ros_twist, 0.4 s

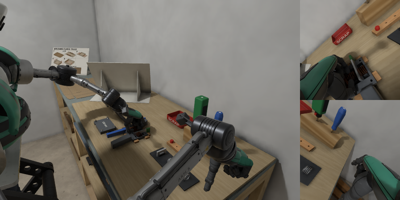R 546 -439 123, 0 1 -100, 100 0 0, 71, tips 15 -12 123, 15 105 124, 7 43 75, -9 40 66, -21 39 59. L 518 17 25, -1 0 -100, -100 1 1, 9, tips 17 -29 107, 18 -63 108, 6 -44 65, -10 -41 58, -22 -41 52. Base. Camera 188 -630 508, 50 77 -40, 84 -54 0

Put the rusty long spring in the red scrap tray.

right_twist: {linear: {x: 0.000, y: 0.000, z: 0.000}, angular: {x: 0.00, y: 0.00, z: 0.00}}
right_gripper: {position: 0.071}
right_thumb: {thumb_x: 0.000, thumb_y: 0.000, thumb_z: 0.000}
right_index: {index_x: 0.000, index_y: 0.000, index_z: 0.000}
right_middle: {middle_x: 0.000, middle_y: 0.000, middle_z: 0.000}
right_ring: {ring_x: 0.000, ring_y: 0.000, ring_z: 0.000}
right_little: {little_x: 0.000, little_y: 0.000, little_z: 0.000}
left_twist: {linear: {x: 0.013, y: -0.001, z: 0.085}, angular: {x: 0.01, y: -0.04, z: -0.01}}
left_gripper: {position: 0.000}
left_thumb: {thumb_x: 0.000, thumb_y: 0.000, thumb_z: 0.000}
left_index: {index_x: 0.000, index_y: 0.000, index_z: 0.000}
left_middle: {middle_x: 0.000, middle_y: 0.000, middle_z: 0.000}
left_ring: {ring_x: 0.000, ring_y: 0.000, ring_z: 0.000}
left_little: {little_x: 0.000, little_y: 0.000, little_z: 0.000}
cmd_vel: {linear: {x: 0.000, y: 0.000}, angular: {z: 0.000}}
